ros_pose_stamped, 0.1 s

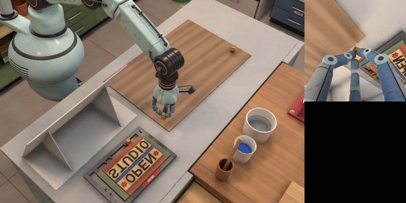R -117 -673 90, -5 0 -100, -98 -17 5, 7, tips 0 -7 146, 13 6 148, -12 6 148. Base. Camera -762 -1063 1116, 51 35 -79, 58 -82 1
pose: {position: {x: -0.1166, y: -0.6733, z: 0.0902}, orientation: {x: 0.765, y: -0.644, z: -0.016, w: 0.016}}
gripper: {position: 0.0067}
thumb: {thumb_x: 0.0000, thumb_y: -0.0068, thumb_z: 0.1460}
index: {index_x: 0.0126, index_y: 0.0056, index_z: 0.1484}
middle: {middle_x: -0.0121, middle_y: 0.0060, middle_z: 0.1479}
base: {forward: 0.0000, left: 0.0000, turn_left: 0.000}

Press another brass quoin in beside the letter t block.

pose: {position: {x: -0.1166, y: -0.6725, z: 0.0912}, orientation: {x: 0.765, y: -0.644, z: -0.016, w: 0.017}}
gripper: {position: 0.0000}
thumb: {thumb_x: 0.0000, thumb_y: -0.0005, thumb_z: 0.1426}
index: {index_x: -0.0039, index_y: -0.0002, index_z: 0.1398}
middle: {middle_x: 0.0028, middle_y: 0.0010, middle_z: 0.1402}
base: {forward: -0.0212, left: 0.0004, turn_left: -0.112}
